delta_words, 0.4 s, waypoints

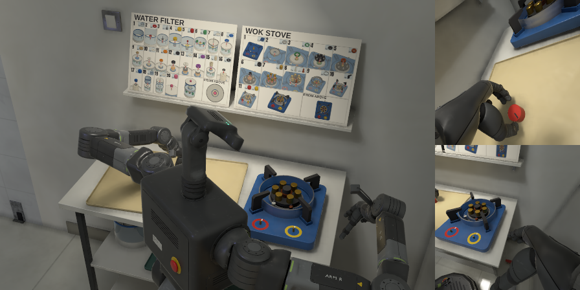R 409 1108 1199, -49 87 9, 36 11 92, 96, tips 15 -12 123, 21 106 124, 4 106 125, -13 107 122, -28 104 102. L -116 1258 1675, 0 100 0, -93 0 -37, 47, tips 15 -16 124, 23 -78 126, 6 -78 125, -10 -41 66, -21 -39 59. Base. Camera 1309, 0 56 83, 100 0 0

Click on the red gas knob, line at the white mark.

R right 0 tipaway 0 L right 1 down 22 near 1 close 1t500500500i500500500m500501500r500500500l500500500 B500500500
